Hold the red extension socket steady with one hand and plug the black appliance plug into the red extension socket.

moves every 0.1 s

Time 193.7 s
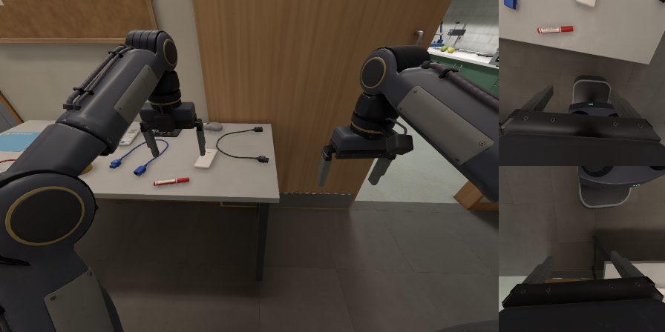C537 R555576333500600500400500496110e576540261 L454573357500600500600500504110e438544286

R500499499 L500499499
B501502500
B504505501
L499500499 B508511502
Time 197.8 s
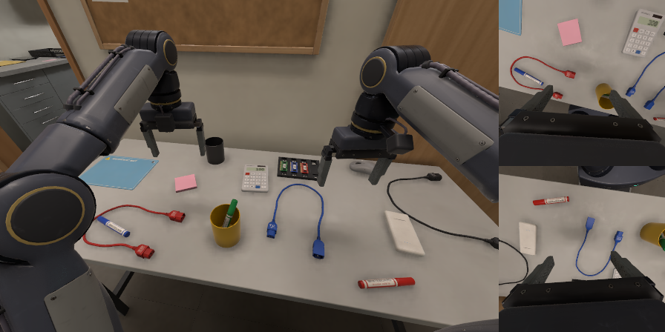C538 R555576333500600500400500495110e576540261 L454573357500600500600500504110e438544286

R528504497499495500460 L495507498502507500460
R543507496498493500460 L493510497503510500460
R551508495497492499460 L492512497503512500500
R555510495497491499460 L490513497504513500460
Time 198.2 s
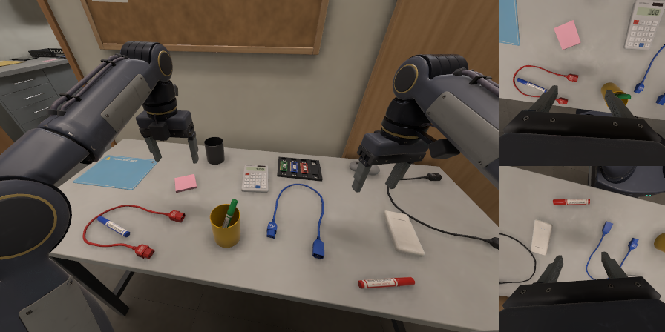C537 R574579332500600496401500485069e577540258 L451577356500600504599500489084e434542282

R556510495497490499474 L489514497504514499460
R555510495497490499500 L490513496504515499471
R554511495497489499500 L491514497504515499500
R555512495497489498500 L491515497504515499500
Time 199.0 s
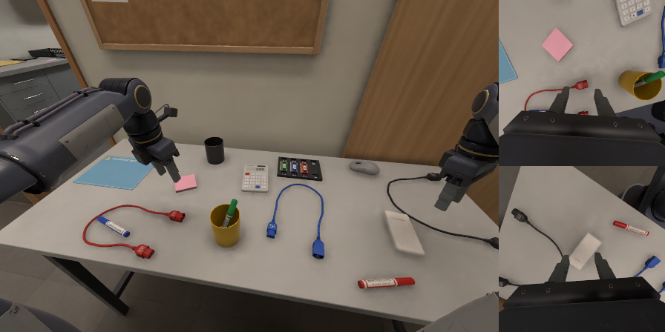C537 R620590328506599487411499455048e579541266 L444590354509599514584500446048e425541270

R556515495496486497500 L493517496505519497500
R554516495496485496500 L493518496504520496500
R555518496496485496500 L493520496504522496500
R553518496496484496500 L493521496504523495500
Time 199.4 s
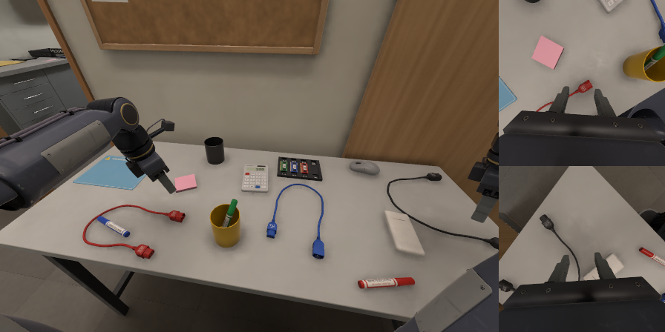C537 R643597327513598483422499437048e584545275 L441599353518597516564500423048e422541266

R554520496496482496500 L495522495504525495500
R551522496496481495500 L496523495504527494500
R547523496497480494500 L497523495503528493500
R540524497497480493500 L498523495502528492500
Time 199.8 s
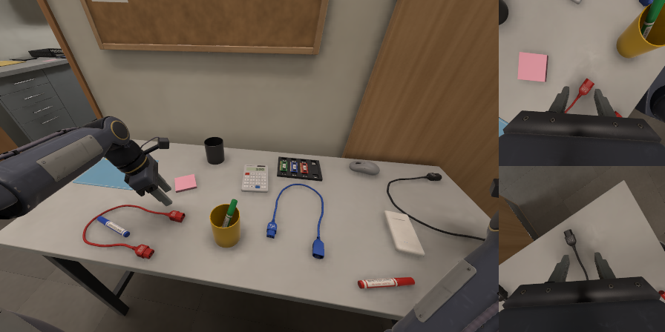C537 R664606325524596483442500418048e591552282 L440608351533594510530500405048e419542267

R535524498497480493500 L499523494502529492500
R526524499498482494500 L501522494502529493500
R521524499499486495500 L501521494501528493500
R512520500499492497500 L502517496500523494500
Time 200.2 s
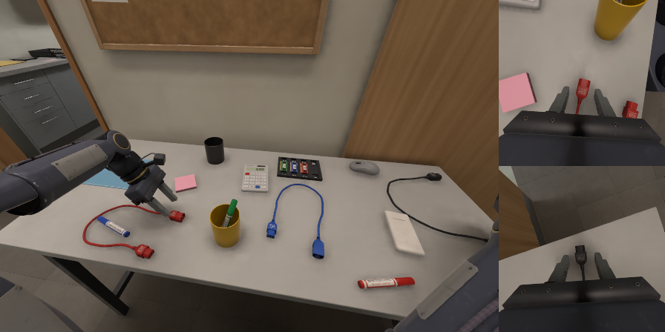C537 R674617324534593486462500408048e594554283 L440617349544590496491500400048e416545274

R505515500500497499500 L501512497499517495500
R501508499 L501506498500510497500
hold
hold
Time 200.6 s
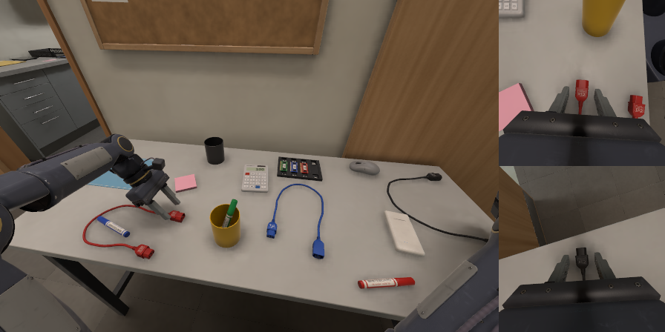C537 R675620324535593486463500407048e595555283 L441620349546588490479501402048e415547279

hold
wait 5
R499498499 L499499498
hold
hold
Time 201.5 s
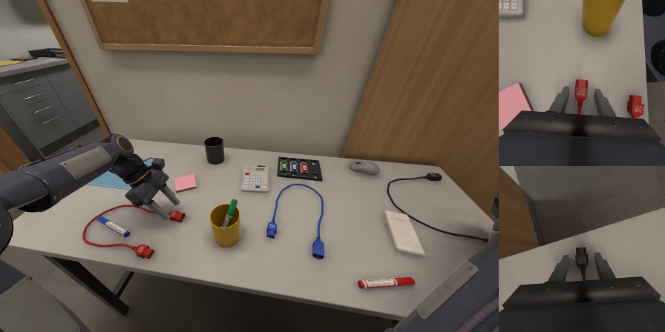C537 R675619324535593486463500407048e595554283 L440620349546588490479500402048e415547278

hold
R497511501500499500500 L500510499
R496521502500499500492 L500519499499500500492
R496523502 L500521499
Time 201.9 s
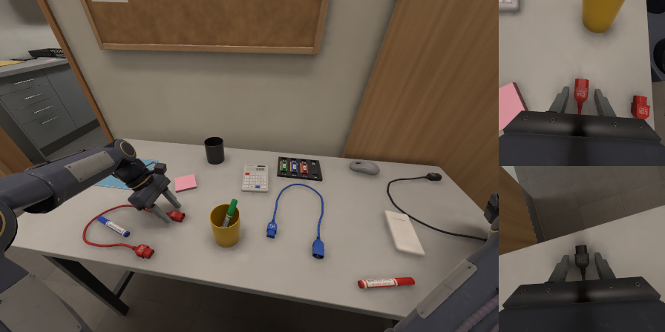C538 R674625325535593486464500407048e595555283 L441625348546588490479499402048e415548280

R498516500 L499515499
R499508499 L499508499
hold
hold
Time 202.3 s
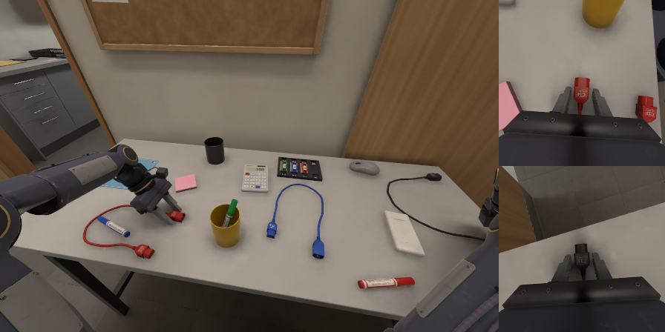C537 R674628325535593487464500407040e595555284 L441627349546588490479500402040e414549281

R499503499500500500460 L499501499500499500460
hold
hold
R500503499
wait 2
R499492502500500501500 L500498499
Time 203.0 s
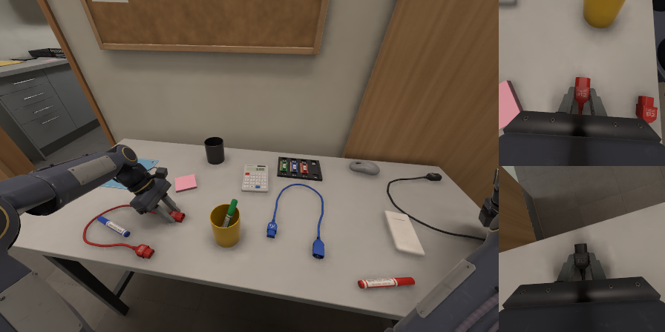C537 R674628325535593487464500407027e595555284 L441627349547588490480500402027e414549281

R497479504500500502500 L499494499
R492464507502504505500 L498489501
R486456508504508507500 L495486503500499501500
R481456509504513508500 L493487505
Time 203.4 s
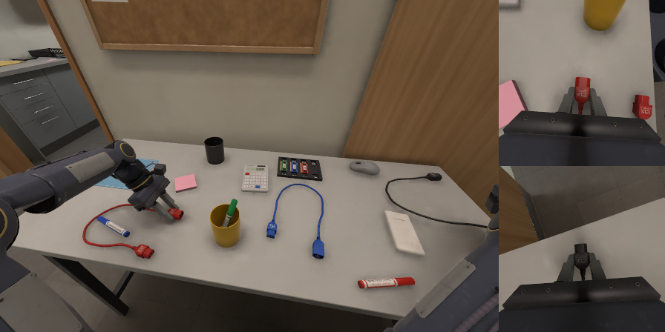C538 R671616328529595487459500409027e595555284 L440624349546588490480499402027e414548280

R477460509504516508500 L491490506500499500500
R473464508505518508500 L489495507500498499500
R469465508505518508500 L488497508
R465467507505518507500 L488500508500499500500
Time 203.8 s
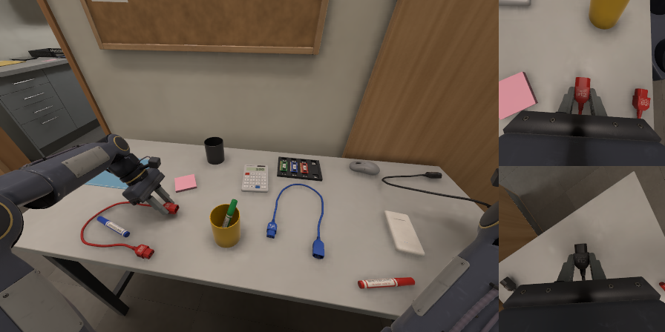C538 R660600331515598488438500421027e594556287 L436621352546588491482499402027e414549282

R461468507505518506500 L489502508500499501500
R457468507506519506500 L491503506500498501500
R454470507506518505500 L493503504501498500500
R450472507506519505500
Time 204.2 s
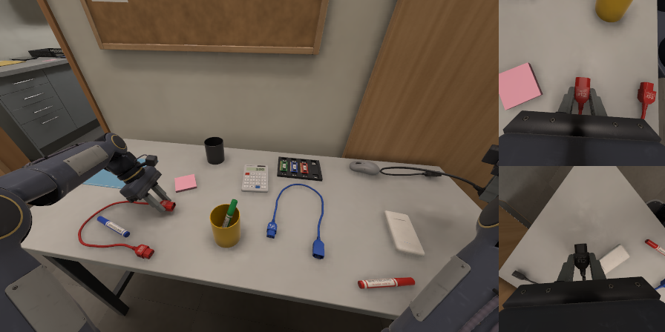C538 R643587335505600494420500440027e589551284 L432622355546588492484499401027e413551284

R448474506506518504500
R447476506506518503500
R446478506505517503500
R445480506505517502500
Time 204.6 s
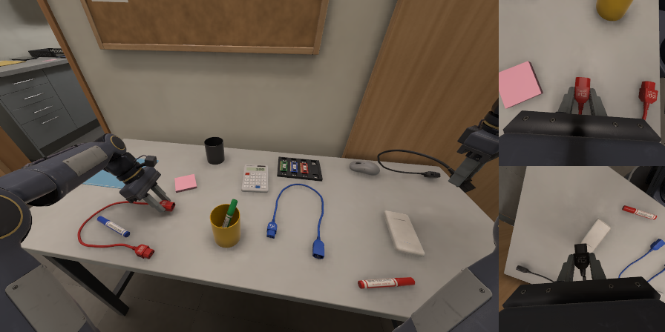C537 R621578338500600501407500463027e581544275 L432623356546588493485500401027e413551284

R446482506504517502500
R446484505504516501500
R445486505503516501500
R443487505503516501500
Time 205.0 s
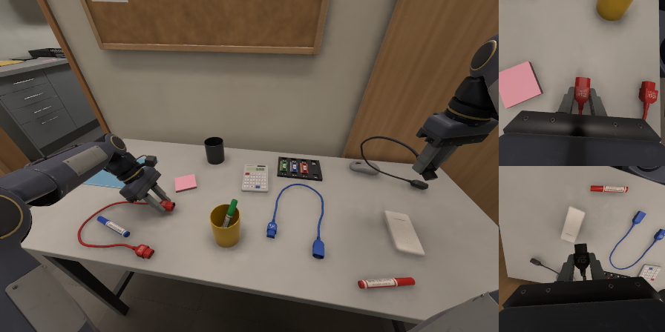C537 R599571340500600506401501486027e577541267 L432623356546588492484500401027e413551284

R446489505502515501500
R455492503502513501500
R469495502501509501500
R483497500501505500500
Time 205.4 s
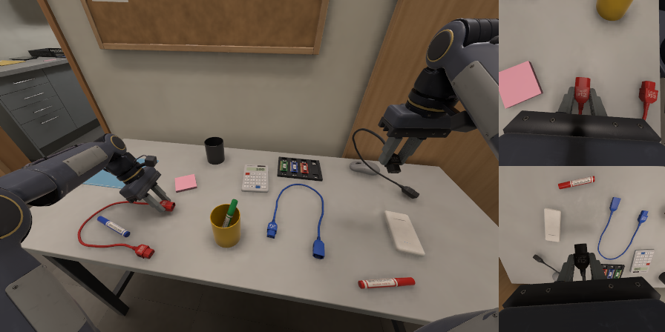C537 R580568342500600509400500504027e576540265 L432623356546588493485500401027e413551284

hold
R500499499
hold
hold
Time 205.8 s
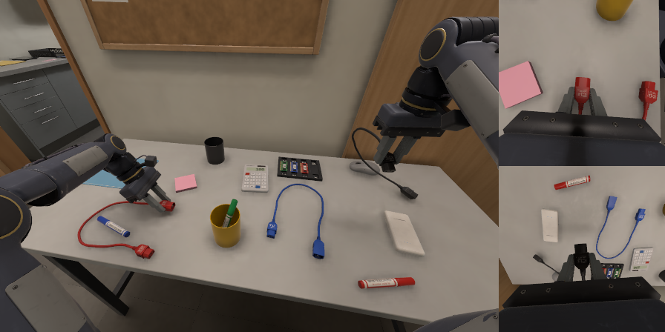C538 R579568342501600509400500505027e576540265 L432623356546588493485500401027e413551284

hold
hold
R501500499
hold
hold
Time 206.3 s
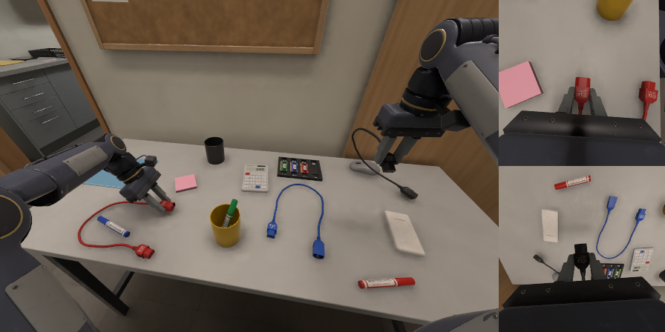C538 R579568342501600509400500505027e576540265 L432623356546588493485500401027e413551284

R500499499
hold
R494498499 L500499499500499500500
R483497500 L501499500
R469496501 L502499501500498500500
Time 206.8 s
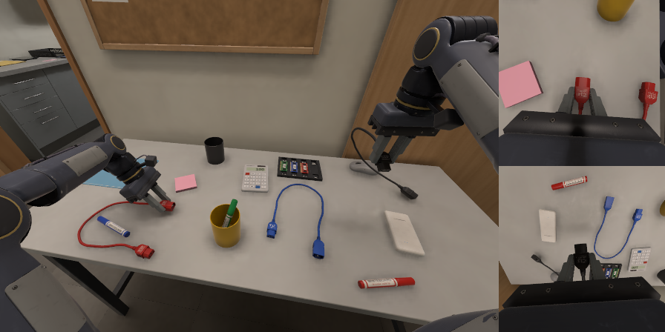C537 R575567343501600509400500505027e575540265 L432623356546588493486500401027e413551284

R455496502 L502499502500497500500
R446496502499500501500 L502499501500497500500
R444497502 L502499501500497500500
R443498501499504501500 L503499501500497500500
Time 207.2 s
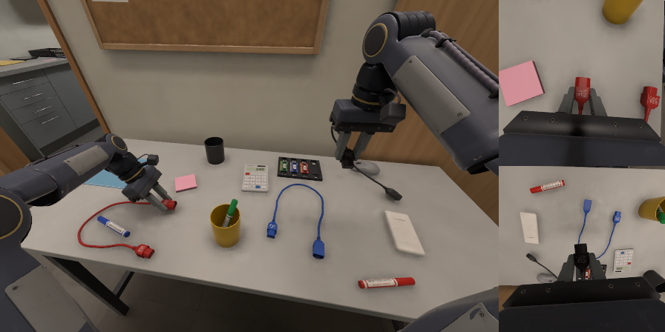C538 R553566344500600507400500506027e572539270 L433623357547588495490499400027e414551284

R444499501499510500500 L502498501500497500500
R444501501498515500500
R444503501497517501500
R445504500497517502500
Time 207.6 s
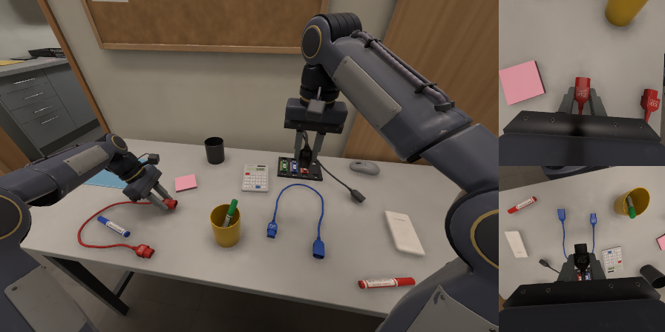C538 R530567344501600504404500527027e564540278 L433622357547588496492499400027e414550284

R445506500497518502500
R444508501497519502500
R445510501497519502500
R447512501497518502500
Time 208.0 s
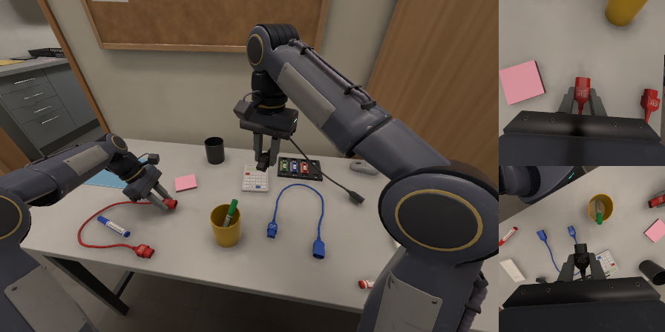C538 R506570345499600499414500551027e551541286 L433622357547588496492499400027e414550284

R448514501496518503500
R450516502496519504500
R453517502496519504500
R456518502496518505500
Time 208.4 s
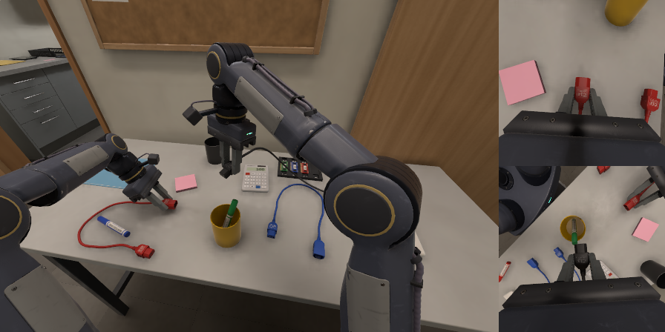C538 R485577346494600493431500572027e538545293 L434622357547588496492499400027e414550284

R457520502496519505500
R460522503497519506500
R462524503497518506500
R466526504497518507500
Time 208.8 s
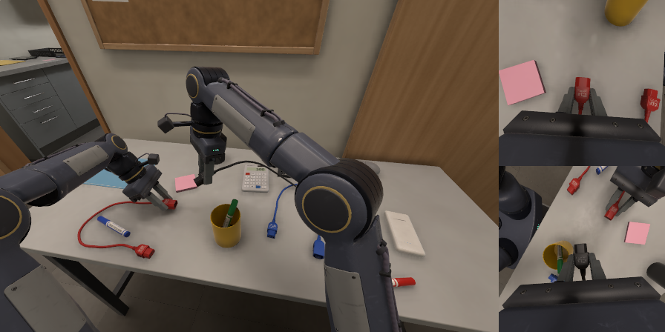C538 R469587347484598491452500588027e530549297 L434622357547588496492499400027e414550284

R469527505497518507500
R472528506498518507500
R474530506498518507500
R478530506499518507500
